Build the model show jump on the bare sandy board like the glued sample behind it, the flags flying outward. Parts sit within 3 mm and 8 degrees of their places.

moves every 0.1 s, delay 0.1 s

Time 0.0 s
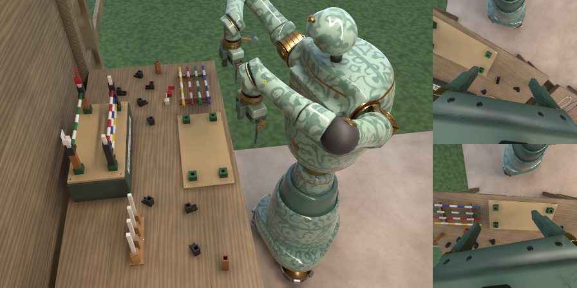C548 R516723547499600500539501408110e531668618 L528713461500600500540500408110e577664407

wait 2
R499500499499500501500
R496500496498500502500
R492501494496499502500 L501499500
R489501491494499503500e500502501 L501499500
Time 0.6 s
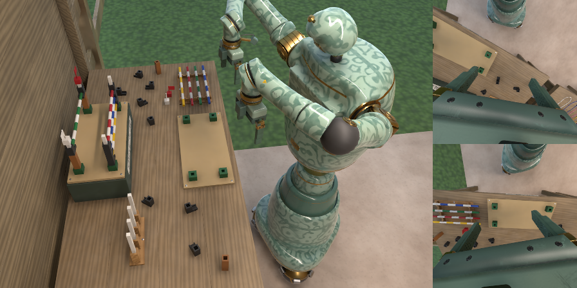C548 R514723545497600497540498408110e530669618 L528713461500600500540500408110e577664407

R486501489493499505500e500502502
R483500487491498507500e500504502
R480499484490498508500e498507503
R475497482488497510500e498508503
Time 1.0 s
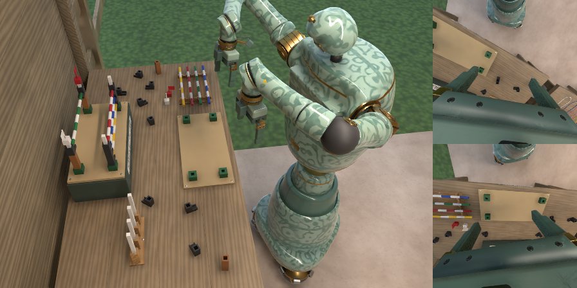C548 R506724540488598485543491410110e530671618 L528713461500600500540500408110e577664407

R471496481487496512500e499508504
R469494480486495514500e499510504
R467490479486494516500e499510504
R464486479486493519500e499510504
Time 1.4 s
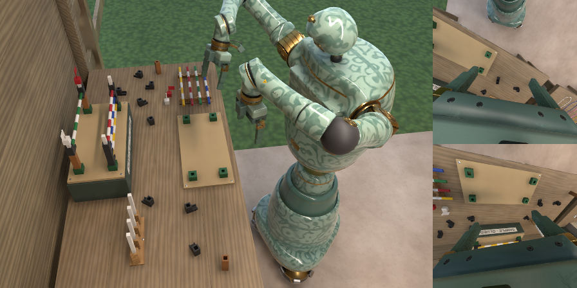C548 R493721531472589465552484416110e529674620 L528713461500600500540500408110e577664407

R462482479485492522500e499511504
R463478481485490524500e500512505
R463474482486488526500e500513506
R466470484488487529500e500514506
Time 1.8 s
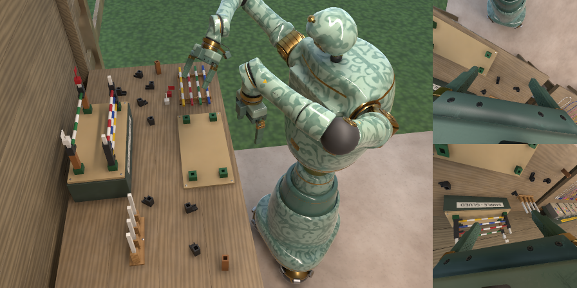C548 R476712523452567443569489428110e529679621 L528713461500600500540500408110e577664407

R470466485489486533500e500515506
R477463486491485536500e500513505
R486462487494483539500e500512504
R496460486497481542500e500510503
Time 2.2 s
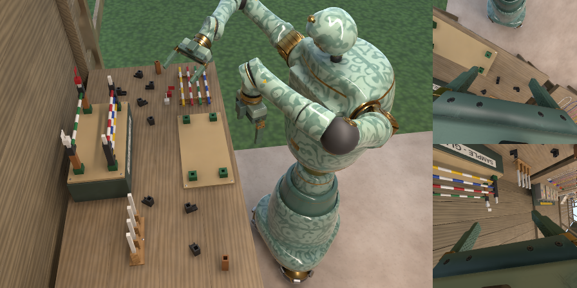C548 R466697516442531424581522446110e529684623 L528713461500600500540500408110e577664407

R507460484500480546500e499508502
R519463482504479549500e497506499
R530467481506477552500
R540474480508475554500
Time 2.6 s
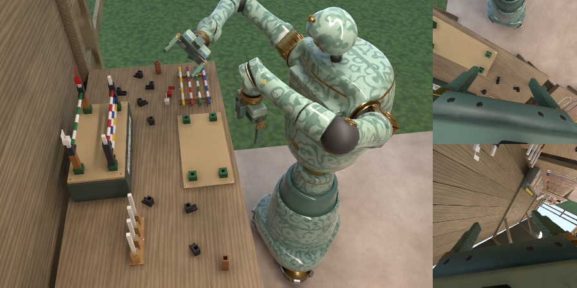C548 R473682508460499408557578474110e528686623 L528713461500600500540500408110e577664407

R548484481509475555500
R554494483509474557500
R555506487509472557500
R553517492510471556500
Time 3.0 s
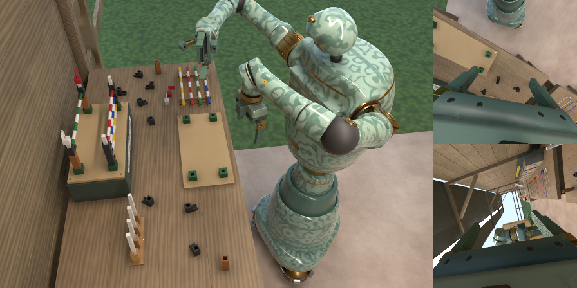C548 R491679501496496400494600497110e526685621 L528713461500600500540500408110e577664407

R547526499510472554500e492498491
R541534505510471551500e492500492
R532540511510470548500e492498491
R522542516511471544500e492499491
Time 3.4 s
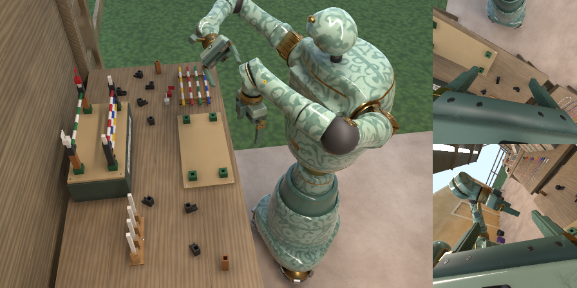C548 R512694502534529411420560489110e522684617 L528713461500600500540500408110e577664407

R513543520512471541500e492499491
R504542523512472538500e492498490
R497538525513473535500e492499490
R491534526514474532500e493499492
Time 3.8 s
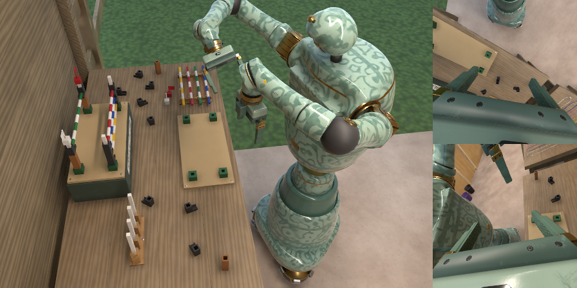C548 R514712512539566436410513459110e519684614 L528713461500600500540500408110e577664407

R486529526514476527500e493500492
R483524526514478524500e494498492
R482518525514481522500e494500492
R481514524513483519500e495500493
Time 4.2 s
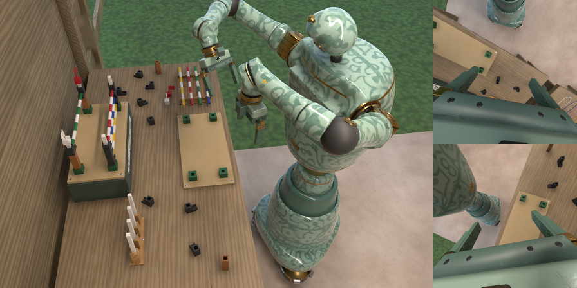C548 R508722522529587460424495435110e517684611 L528713461500600500540500408110e577664407

R481510521513485516500e495499493
R482507519512487514500e495500493
R484504516511489512500e495502494
R486502514510491510500e496501495
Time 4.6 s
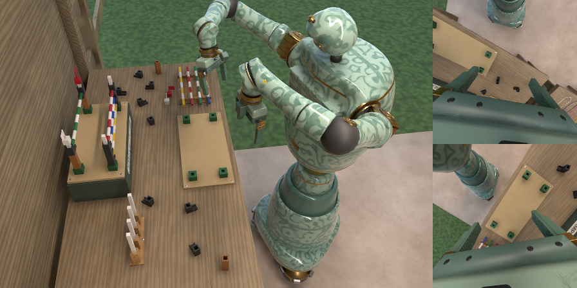C548 R500726531514597482442493419110e515684609 L528713460500600500540500408110e577664407

R487501512508492508500e497499495
R489500511507493507500e497500495
R492499509506495505500e498500497
R494499507505497504500e498499496
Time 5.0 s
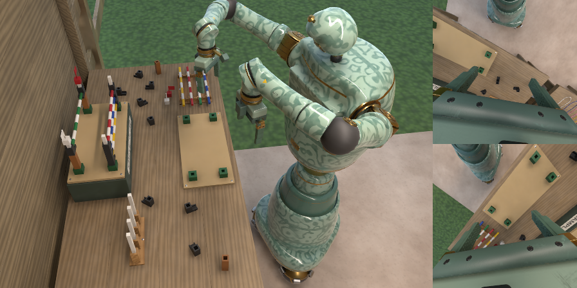C548 R494726536504600495452497412110e514685607 L528713461500600500540500408110e577664407

R495499504504498503500e498501498
R497500503
R499500501501499501500
hold
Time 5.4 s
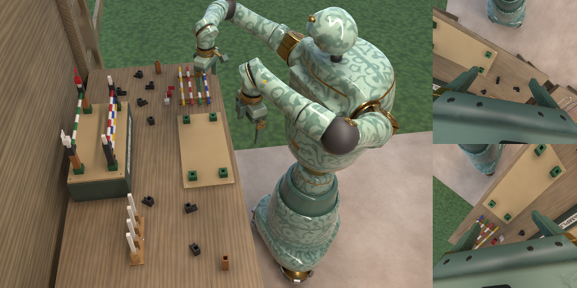C548 R492726538500600500455500411110e513685606 L528713461500600500540500408110e577664407

R501499500
hold
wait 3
B502499498
B505497495
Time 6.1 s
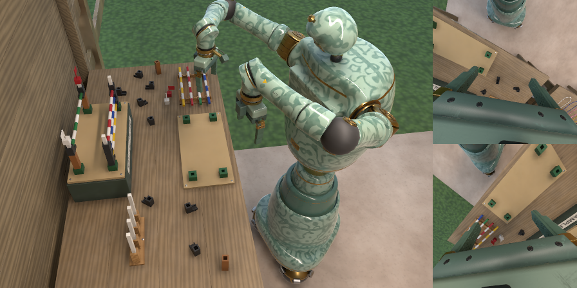C548 R492726538500600500455500411110e513685606 L528713461500600500540500408110e576664407

B508495491
B512493488
B515492484
B518490481
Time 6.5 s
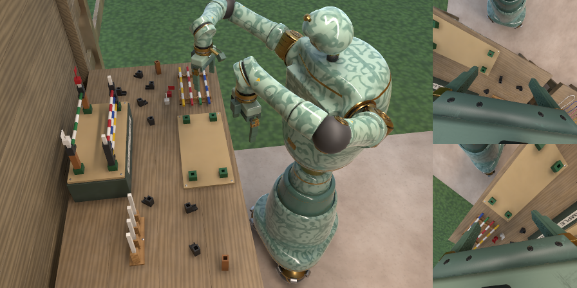C548 R489726542500600500452500412110e511685610 L522713464500600500537500407110e567664409

B521488479
B523487477
B524486475
B525485473
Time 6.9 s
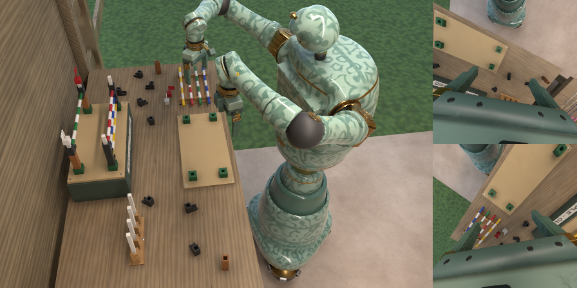C548 R480726552500600500446500416110e506685619 L508713471500600500531500405110e548664414

B525485473
B525485473
B526485474
B524486475
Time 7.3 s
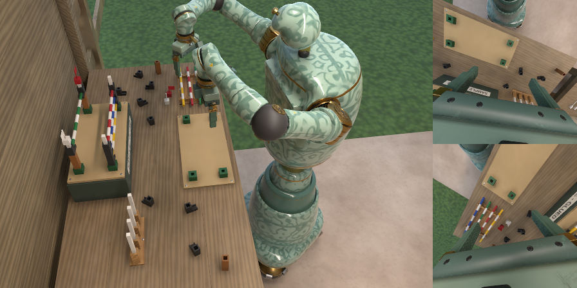C548 R472726563500600500440500420110e503685627 L494713481500600500524500403110e532664420

B522487477
B521488478
B519490481
B515491484
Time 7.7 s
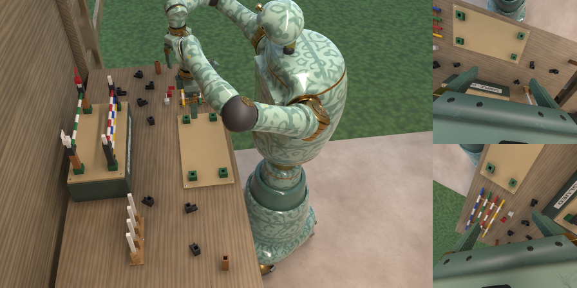C548 R464726575500600500435500424110e500685636 L480713491500600500517500401110e514664427

B512493488
B508495491
B505498495
hold
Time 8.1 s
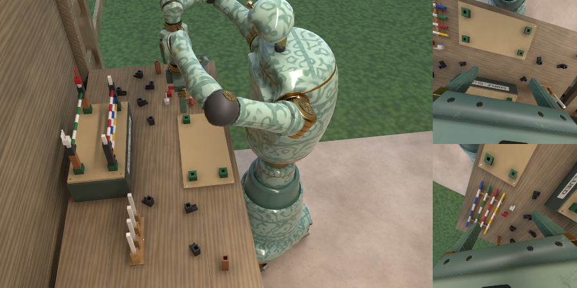C548 R460726582500600500432500427110e499685641 L473713498500600500513500401110e504664433

hold
hold
hold
hold
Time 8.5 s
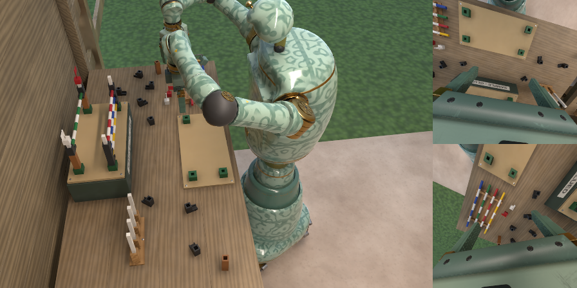C548 R460726582500600500432500427110e499685641 L472713497500600500513500401110e504664432

hold
hold
hold
hold
R496507497499501499500 L497503491500503500500
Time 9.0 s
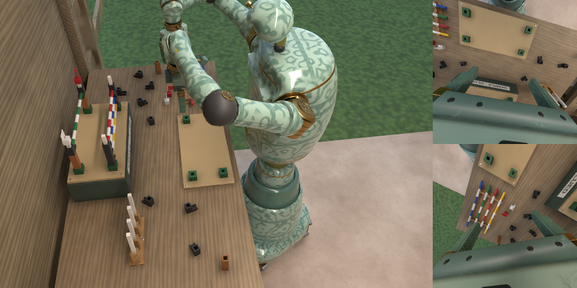C548 R460726582500600500432500427110e499685641 L472713497500600500513500401110e504664432

R490515493498502498460 L493507480500506499460
R483524487496504496460 L489510471500511498460
R478532484493506493460 L486511466500516497460
R476536483492507492463 L486512465500518496460
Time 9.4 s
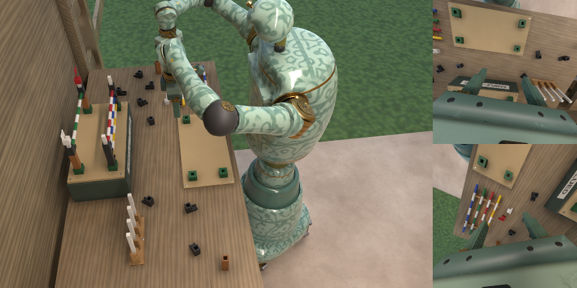C548 R453736577507600494428500431066e493690638 L468716486503600500496500400069e504670425

R475538482491507493500 L486512465500518496461
R475537481491507493500 L487512465499518497500
R475537481490508493500 L487512465499519497500
R475537482490508494500 L487511465498519497500
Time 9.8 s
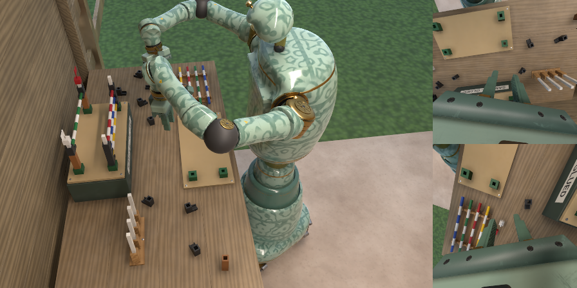C548 R442753569517596479420501439038e486700630 L461722471508600498469501405030e505679418

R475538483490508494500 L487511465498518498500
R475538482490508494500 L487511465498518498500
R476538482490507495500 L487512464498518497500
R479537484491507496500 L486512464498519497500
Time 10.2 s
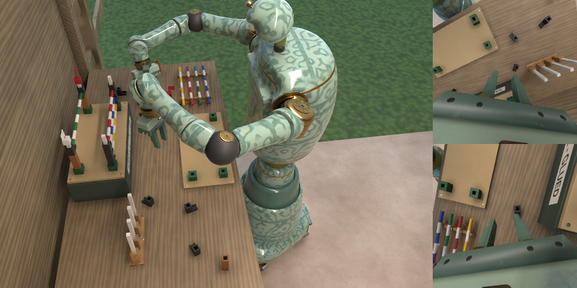C548 R433767563522591466415501447038e481709623 L456726457510599494447500415030e505684415

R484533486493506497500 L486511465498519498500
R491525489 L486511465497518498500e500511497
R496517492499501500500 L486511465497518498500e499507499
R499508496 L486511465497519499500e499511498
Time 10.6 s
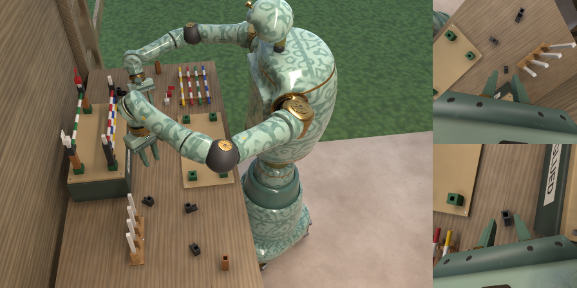C548 R427781557524587457412501453038e477719613 L448732440512598487423501436030e505690414

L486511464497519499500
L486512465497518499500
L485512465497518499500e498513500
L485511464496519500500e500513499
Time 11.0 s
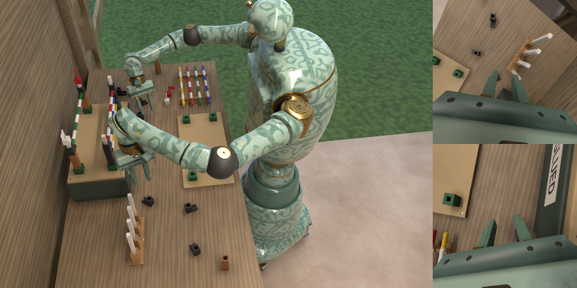C548 R427782557524587457412501453038e477720612 L443737426510598481410501457030e504696413

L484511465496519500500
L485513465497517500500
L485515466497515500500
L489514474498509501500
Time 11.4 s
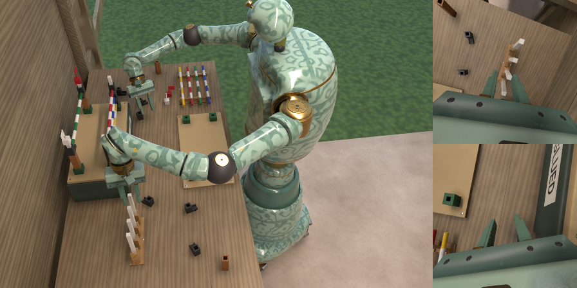C548 R427782557523587457412501453038e477719612 L436743410505597475402501482030e503702414

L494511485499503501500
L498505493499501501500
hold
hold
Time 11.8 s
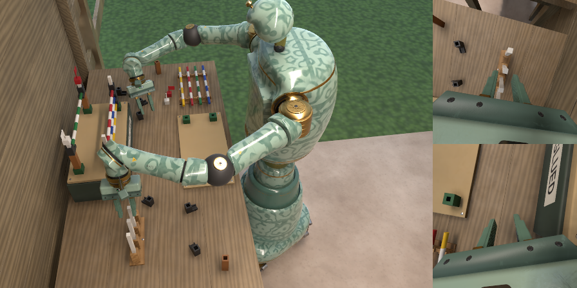C548 R427782557523587457412501453038e477719612 L433747404504596473401501488030e503706415

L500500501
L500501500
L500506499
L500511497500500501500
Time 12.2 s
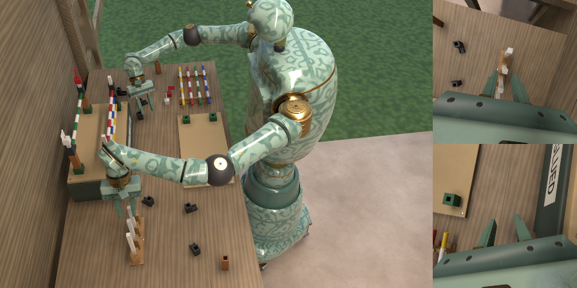C548 R427782557523587457412501453038e477719612 L433747404503596473401500488030e503706415

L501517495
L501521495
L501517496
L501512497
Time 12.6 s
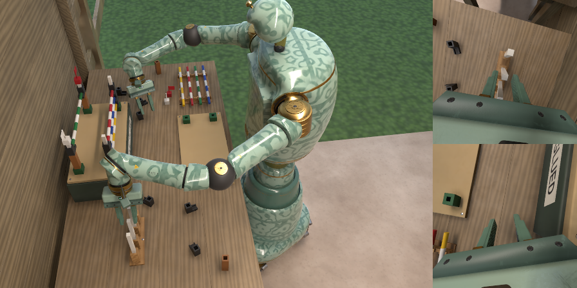C548 R427782557523587457412501453038e477719612 L433755402503596473401500488030e503710414

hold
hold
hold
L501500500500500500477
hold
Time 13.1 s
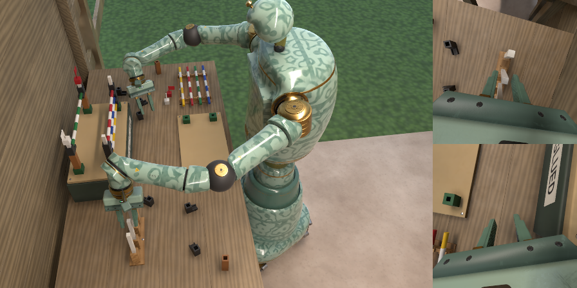C548 R427782557523587457412501453038e477719612 L433757402503596473401499488030e504712414

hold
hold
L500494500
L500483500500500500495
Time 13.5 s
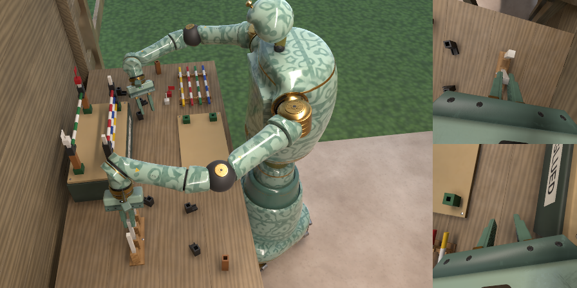C548 R427782557523587457412501453038e477719612 L433758402503596473401499488011e504712414

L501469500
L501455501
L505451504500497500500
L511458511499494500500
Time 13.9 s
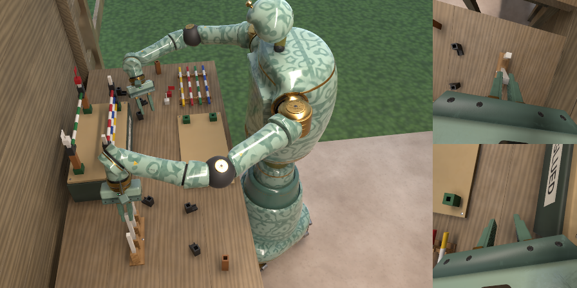C548 R427782557523587457412501453038e477719612 L433742402503596473401499487011e503703414

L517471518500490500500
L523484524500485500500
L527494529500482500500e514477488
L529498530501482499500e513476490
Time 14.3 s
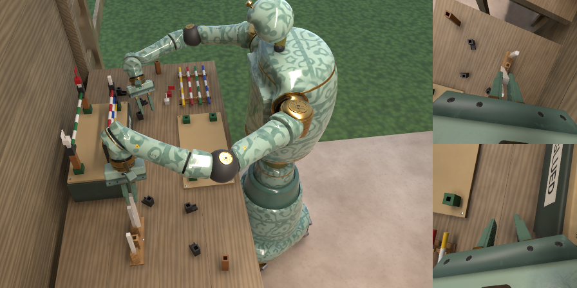C548 R427782557523587457412501453038e477720612 L440732409506596473404498474011e506697411

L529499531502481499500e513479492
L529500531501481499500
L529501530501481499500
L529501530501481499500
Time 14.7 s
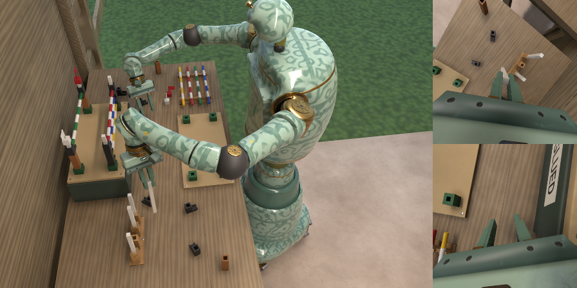C548 R427782557523587457412501453038e477720612 L454731423514596476416498446011e513686407

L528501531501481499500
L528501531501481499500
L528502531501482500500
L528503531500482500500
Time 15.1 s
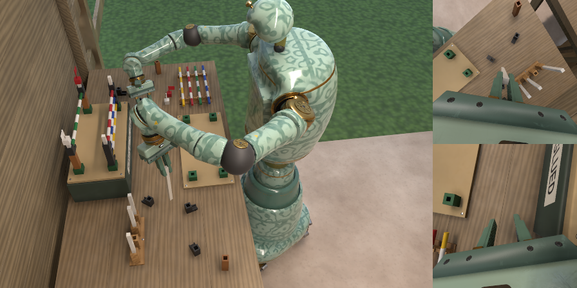C548 R427782557523587457412501453038e477720612 L466732436520596481434499425011e516680406

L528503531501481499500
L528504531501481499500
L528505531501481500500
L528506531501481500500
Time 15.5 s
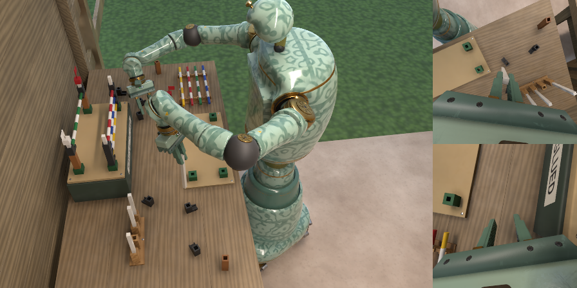C548 R427782557523587457412501453038e477720612 L476733447524596486454499411011e517677406

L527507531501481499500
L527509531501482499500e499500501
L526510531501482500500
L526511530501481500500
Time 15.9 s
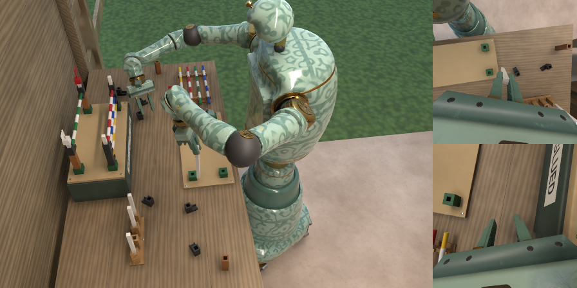C548 R427782557523587457412501453038e477720613 L488736460526596494480499402011e518675407

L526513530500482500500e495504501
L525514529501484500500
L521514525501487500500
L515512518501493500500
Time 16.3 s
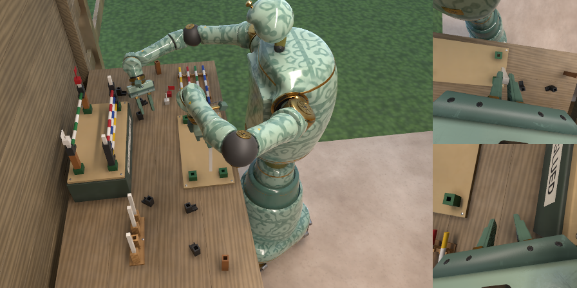C548 R427782557523587457412501453038e477720613 L499742472527596501505499400011e516676408

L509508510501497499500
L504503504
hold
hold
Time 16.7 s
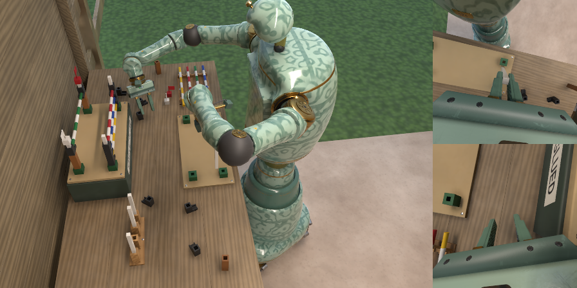C548 R427782557523587457412501453038e477720613 L503745477527596503512500401011e514677409

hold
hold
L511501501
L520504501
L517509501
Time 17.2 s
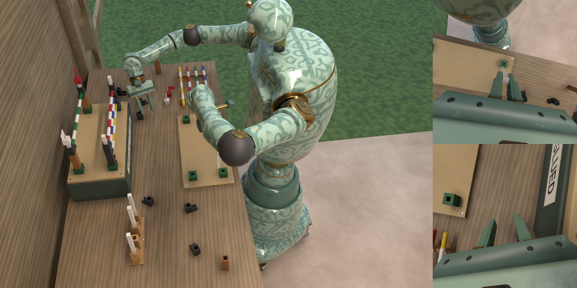C548 R427782557523587457412501453038e477720613 L506746477527596503512500401011e514677409

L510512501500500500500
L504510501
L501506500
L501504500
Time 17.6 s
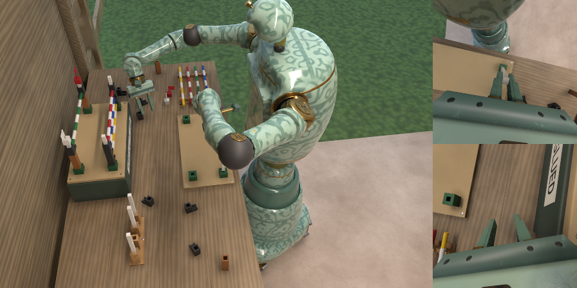C548 R427782557523587457412501453038e477720613 L510750478527596503512500401011e514679408

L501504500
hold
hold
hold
